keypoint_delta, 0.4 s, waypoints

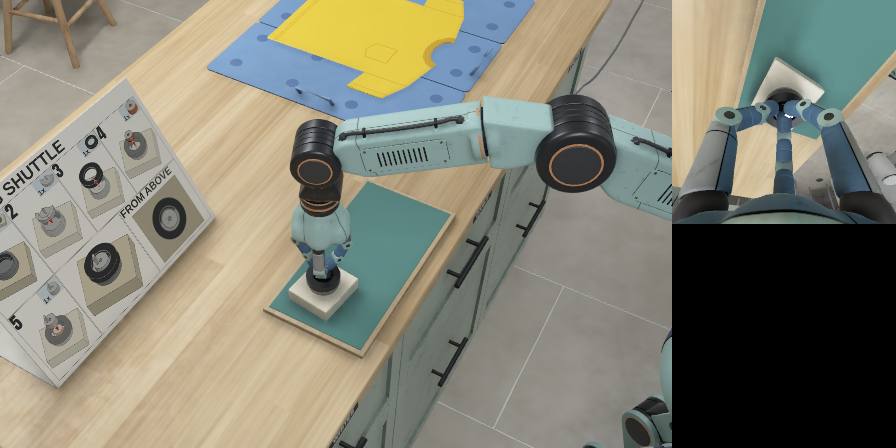R -21 1049 871, 2 100 1, 81 -1 -58, 4, tips 0 -16 146, 10 3 146, -3 2 145. Base. Camera 1126, 0 74 68, 100 0 0

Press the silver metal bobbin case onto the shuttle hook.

R499516500499501503506500497t500499500i485502497m494504502
